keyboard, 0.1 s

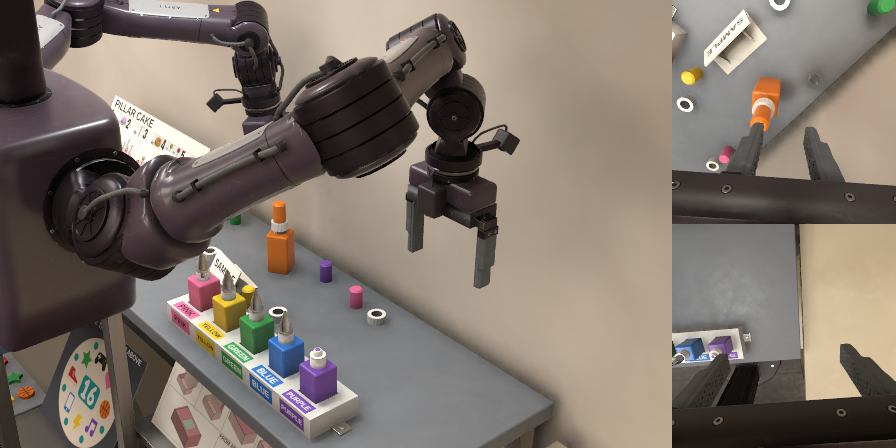R 142 612 1082, 0 100 0, 63 0 -78, 110. L -117 734 1624, 13 99 -3, 25 0 97, 40. Base. Camera 920, 0 46 89, 100 0 0

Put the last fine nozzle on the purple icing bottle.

L> d1 f11 w17 q11 l1
